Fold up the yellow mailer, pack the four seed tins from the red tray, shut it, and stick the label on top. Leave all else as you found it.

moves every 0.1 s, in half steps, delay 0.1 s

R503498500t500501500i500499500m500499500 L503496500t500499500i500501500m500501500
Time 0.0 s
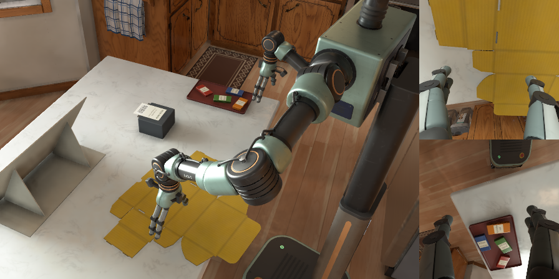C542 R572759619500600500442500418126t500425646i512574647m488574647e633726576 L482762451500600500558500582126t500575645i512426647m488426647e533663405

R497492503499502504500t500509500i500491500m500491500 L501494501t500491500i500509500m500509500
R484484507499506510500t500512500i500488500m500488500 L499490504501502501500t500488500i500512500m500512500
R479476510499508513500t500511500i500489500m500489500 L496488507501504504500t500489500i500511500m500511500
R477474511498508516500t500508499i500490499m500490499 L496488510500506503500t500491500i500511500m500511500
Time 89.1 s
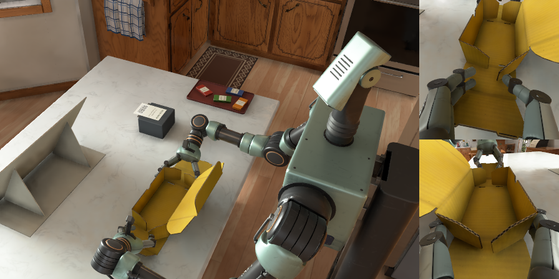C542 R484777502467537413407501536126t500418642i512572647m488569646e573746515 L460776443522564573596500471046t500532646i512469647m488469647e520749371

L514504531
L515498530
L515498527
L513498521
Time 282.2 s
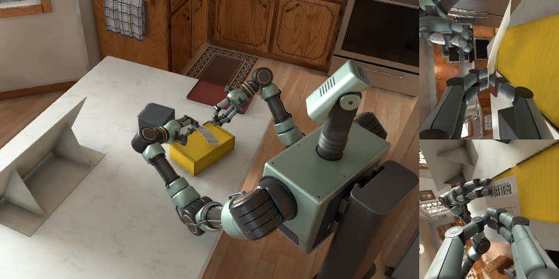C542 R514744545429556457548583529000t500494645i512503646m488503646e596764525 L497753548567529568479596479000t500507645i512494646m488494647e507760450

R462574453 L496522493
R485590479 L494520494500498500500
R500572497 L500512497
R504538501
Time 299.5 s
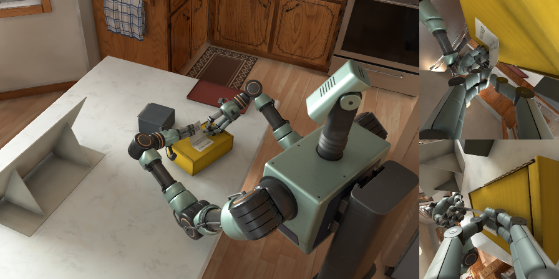C542 R511765556429556458548583528000t500493645i512501646m488501646e601765526 L494755546567526570432559544000t500507645i512496646m488494646e505761448

R500500497t500503499i500500499m500500499 L506490494504502504500
Rt500508497i500496498m500497498 L504490493504500504500
Rt500509496i500495498m500495498 L504490493504500504500
Ri500494497 L506488494503500503500
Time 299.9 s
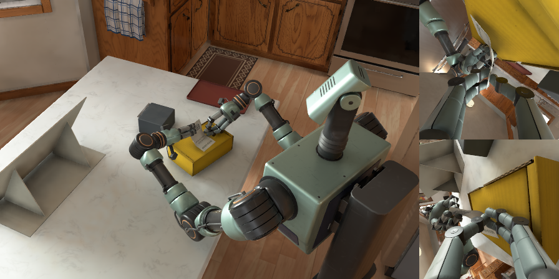C542 R511765556429556458548583528000t500494645i512501645m488501645e601765526 L495753545567525570431556546000t500507644i512496646m488494646e506762447

Rt500510495m500494497 L504486496
Ri500493497 L504488496501500501500
Rt500511494i500493496m500493496 L503488494
Rt500512494i500492496 L504488496
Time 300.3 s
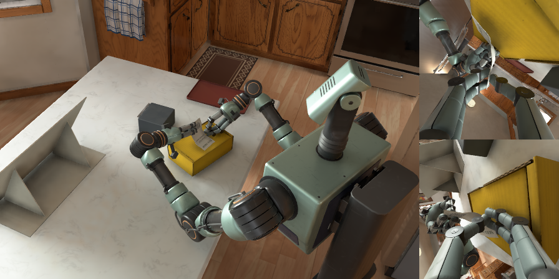C542 R511765556429556458548583528000t500495644i512501645m488500645e601765526 L495751545566526570430554546000t500507644i512496646m488494646e506762447

Rm500492496 L504486496499500499500
Rt500513493i500491496 L504486496
Ri500491495m500491495 L503486494497500497500
Rt500514492i500490495 L503486494
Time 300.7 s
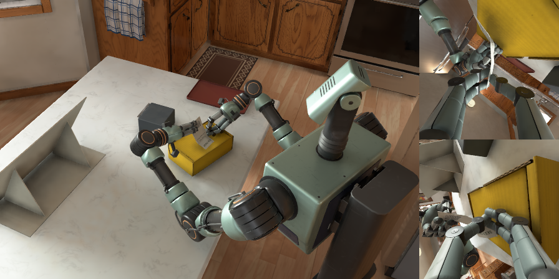C542 R511765556429556458548583528000t500495644i512501645m488500645e601765526 L496748544566526570430555546000t500507644i512496646m488494646e506762447

Rt500515492m500490495 L503486497496500496500
Rt500515491i500489494 L503488497494500494500
Rt500516491i500488494m500489494 L503488497493500493500
Rm500488494 L501486496494500494500
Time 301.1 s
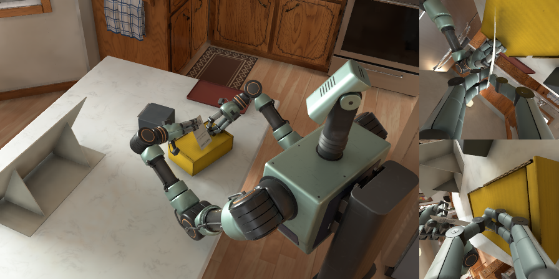C542 R511765556429556458548583528000t500496644i512500645m488500645e601765526 L496746544567526569432559544000t500507644i512496646m488494646e506761448

Rm500489494 L501486496494500494500
Rt500509495i500494497m500494497 L500490497496500496500
Rt500503498i500499499m500500499
Rt500498500i500503501m500503501 L501498499
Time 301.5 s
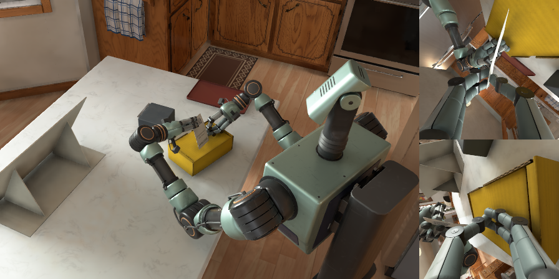C542 R511765556429556458548583528000t500495644i512500645m488500645e601765526 L496744544568526568434563541000t500507644i512496646m488494646e505760448

Rm500503501
Rm500503501 L501498499499500499500
R500488500 L501500501493504490500
R500474500 L503500506483506480500
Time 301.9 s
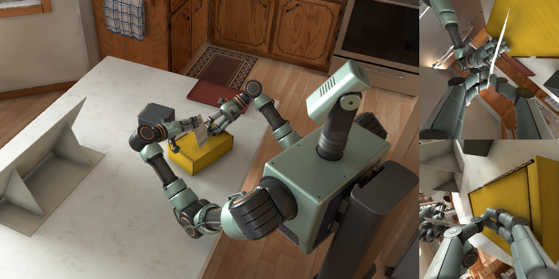C542 R511764556429556458548583528000t500493644i512502645m488501645e601765526 L496744544569526568435564541000t500507644i512496646m488494646e505760449

R510460493 L503502509478508474500
R520456483 L503502509476508473500
R523458469 L503506506478506474500
R519466459 L500508503480504477500
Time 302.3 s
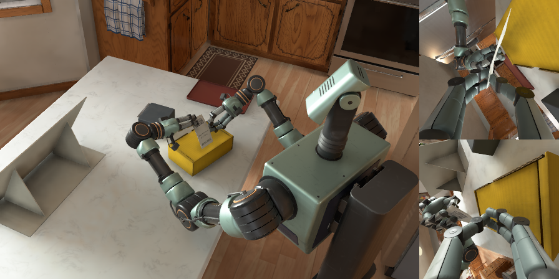C542 R513757554429556458548583528000t500494644i512502646m488503645e601764527 L497745546577523560451581533000t500507644i512496646m488494646e502756452

R506476449 L497510503482502479500
R490484445 L494514503482500479500
R473492445t500502499i500498499m500498499 L494516503483500480500
R465500450t500510495i500492496m500492496 L494516503485500484500
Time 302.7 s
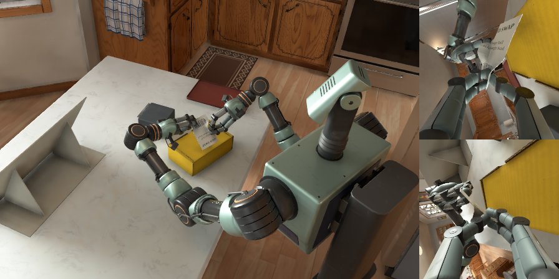C542 R513753544428556458548583528000t500494644i512503646m488503645e599767522 L496748546581518556465591521000t500507644i512497646m488493647e500753454

R466504460t500517491i500486493m500486493 L499516501486500486500t500487493m500516492
R475506472t500520488i500484491m500484491 L501514501489500489500i500508497m500519491
R486506483t500519489i500482491m500483492 L503506503493498493500
Lt500484493i500506498m500518491
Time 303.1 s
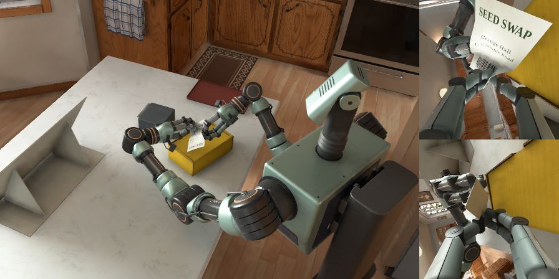C542 R507753537428556458548583528000t500497642i512500644m488500644e592767513 L495752546583516553474596512000t500509645i512499644m488491647e498751455

Rm500484492
Lt500483492i500503499
hold
R504500501
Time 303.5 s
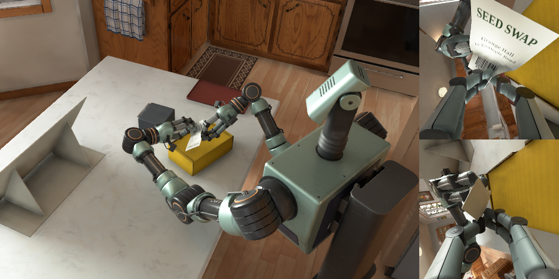C542 R507754537428556458548583528000t500497643i512499644m488499645e591767512 L495752547583516554475596511000t500509645i512499644m488491647e498751455

R511498509
R518498519
R522498523
R525498526
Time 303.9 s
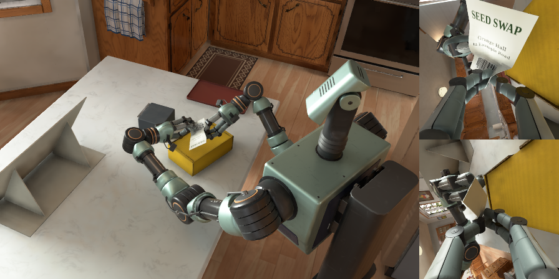C542 R509753539429556458548583528000t500497643i512498644m488499645e593767515 L495751547583516554474596512000t500508645i512499645m488492647e499751455

R528498526
R528498526t500517490i500485492 Lt500487494m500513494
R528498526i500487492m500487492 Li500508497m500511495
R528498526t500515492i500489494m500489494 Lt500486493i500511495
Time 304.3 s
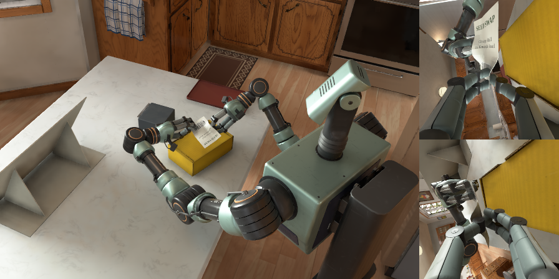C542 R515753545429556458548583528000t500497643i512499645m488499645e599767521 L495751547583515554474596512000t500508645i512495647m488496645e499751455

R528498526t500517490i500487492m500487492 Lm500510495
R525496523t500518489m500486492 L501498499
R521494519t500517490i500488492m500487492 Lt500485492i500511495
R513496510i500487492 Lm500511495
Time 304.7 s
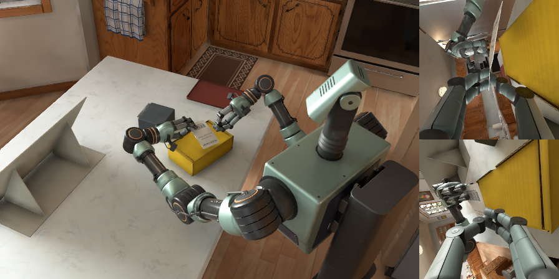C542 R520753550429556458548583528000t500497643i512499645m488499645e606766527 L495751547583515554474596512000t500508645i512495647m488496645e499751455

Rt500518489m500486492
Ri500486492
hold
R501496496t500518489
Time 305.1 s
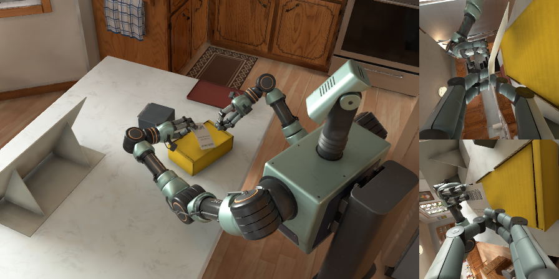C542 R521753551429556458548583528000t500498643i512499645m488500645e608766529 L495751547583515554474596512000t500508645i512495647m488496645e499751455

R500484494t500517489i500487492 L503504497511498506500
R497470491t500511493i500492495m500492495 L506512497524494510500
R492466483t500504497i500497498m500497498 L504516496527494513500
R486472474t500498500i500502500m500502500 L503512497523494511500
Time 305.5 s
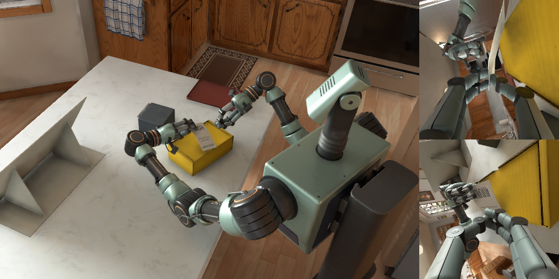C542 R520749551429556458548583528000t500497643i512500645m488500645e606765529 L496753547580513558470593521000t500508645i512495647m488496645e500753454

R476484464t500496501i500503501m500503501 L503510497521494510500
R468498459 L503510497520494509500
R464514457i500502501 L504510496520496511500
R462522459 L504510499521496510500
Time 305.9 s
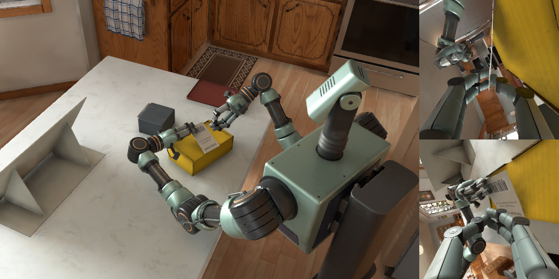C542 R515747543429556458548583528000t500495643i512502645m488502645e599765524 L496756547577510563462586533000t500508645i512495647m488496645e503758451

R466528466 L504508499516496507500
R472534477
R482536487
R489534494
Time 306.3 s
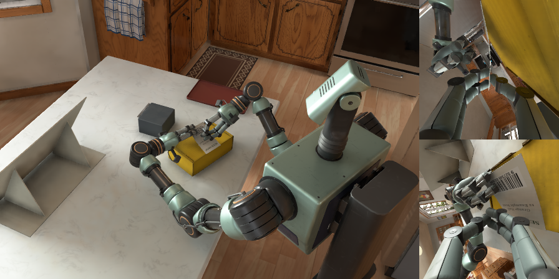C542 R507754537429556458548583528000t500494643i512503646m488503645e592767514 L496757547575508565457581540000t500508645i512495647m488496645e504760449

R496528499
R499524499
R500520497
R501516499
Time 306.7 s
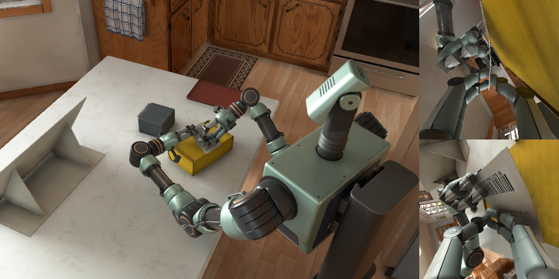C542 R506760537429556458548583528000t500494643i512503646m488503646e593769511 L496757548575508565457581540000t500508645i512495647m488496645e504760449

R501512499 Li500512494m500510495
R501508499
R501504499m500500501
hold
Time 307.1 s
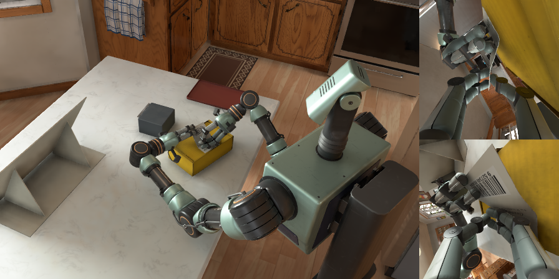C542 R506763537429556458548583528000t500494643i512503646m488503646e593770510 L496757547575508565457581540000t500508645i512495646m488496645e504760449

Ri500499500m500499500
Rt500500501
hold
R501496501t500501500 L500498500
R503494503 L499498501
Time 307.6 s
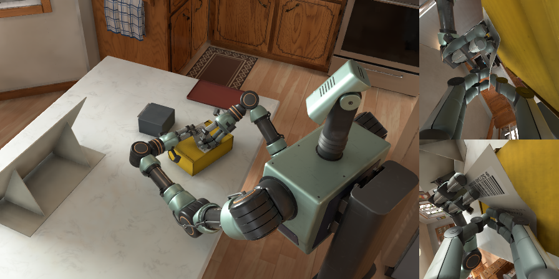C542 R506763537429556458548583528000t500494644i512503646m488503646e594770509 L496757548575508565457581540000t500508645i512495646m488496645e504760449

R503496503 L497498503
R503498503 L497496503
R503500503 L499496501
R503504500
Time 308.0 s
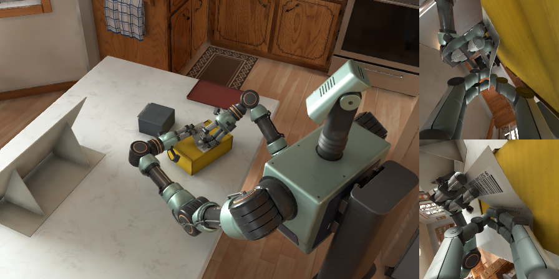C542 R506763538429556458548583528000t500494644i512503646m488503646e594769510 L495757548575508565457581540000t500508645i512496646m488495645e504759450

R501508499
R500510497t500501500m500499500
R500512497m500499500
R500514497
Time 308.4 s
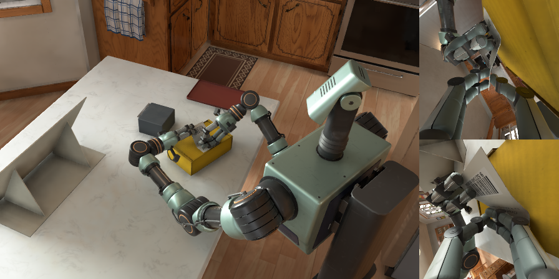C542 R507764538428556458548583529000t500493644i512501646m488501646e594770511 L496757548575508565457581540000t500508645i512496646m488495645e503759450

Rm500501500
hold
Rt500502499
hold
Lt500486493i500510496m500508497
Rt500502499 Lt500494497i500504498m500503498
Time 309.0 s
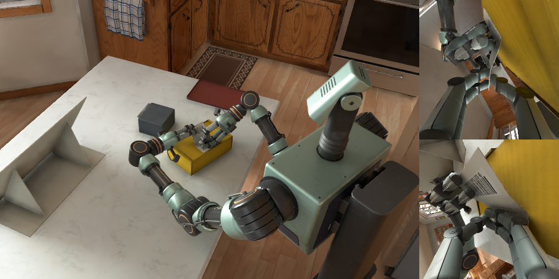C542 R507764538429556458548583529000t500492645i512500645m488499645e595770511 L496757548575508565457581540000t500508645i512496646m488495645e503758450

Lt500501500i500499500m500499500
Rm500503501 Lt500502500i500498500m500498500
Lt500503500i500497500m500497500
Lt500504500i500496500m500496500
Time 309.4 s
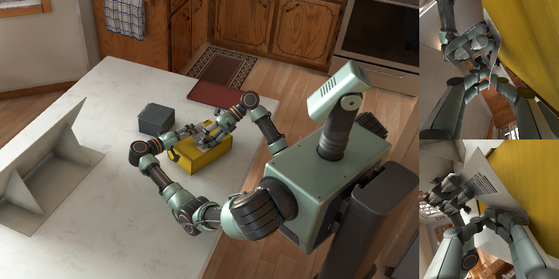C542 R507764538429556458548583529000t500492644i512500645m488499645e595770511 L496757548575508565457581540000t500509645i512494646m488494646e503758450

Rt500501500 Lt500510500i500490500m500491500
Lt500511500
Ri500503501 Lt500510501i500492501m500493501
Rt500501499m500504501 Lt500507501
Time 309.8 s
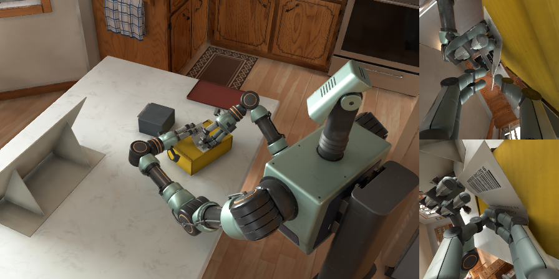C542 R507764538429556458548583529000t500492645i512500645m488499645e595770511 L496757548575508565457581540015t500518645i512486646m488486646e503758450

hold
Li500499500
Lt500501500
Lt500499500
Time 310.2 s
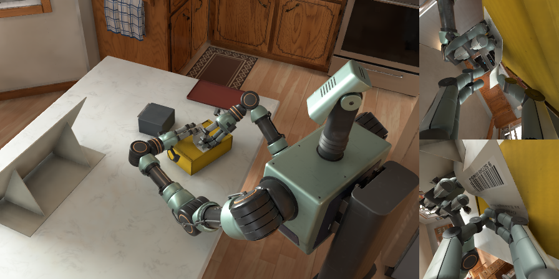C542 R507764538429556458548583529000t500492644i512500645m488499645e595770511 L496757548575508565457581540022t500523646i512483647m488484646e503758450

hold
Lt500498500
Lt500498500
Lt500498500
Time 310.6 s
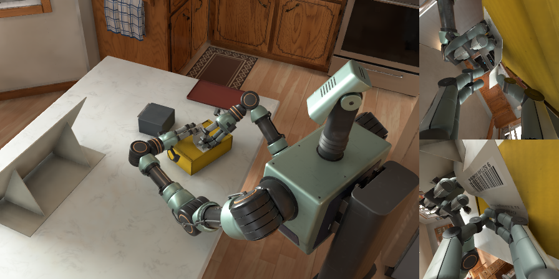C542 R507764538429556458548583529000t500492644i512500645m488499645e595770511 L496757548575508565457581540021t500521645i512483647m488484646e503758450

L499498501t500498500
L496498504
Rm500505501 L493496507
L493494507
